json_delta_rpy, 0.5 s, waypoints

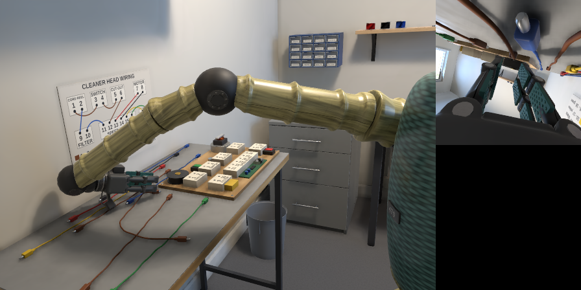R 820 -327 48, -75 -59 -31, 62 -78 -1, 30. Camera 500 701 499, 9 -95 -31, -100 -7 -6

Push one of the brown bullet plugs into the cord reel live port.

{"arm": {"position": {"x": -1.4, "y": 2.0, "z": -21.3}, "rotation": {"roll": 0.0, "pitch": 0.0, "yaw": 3.0}, "grip": 0.21}}
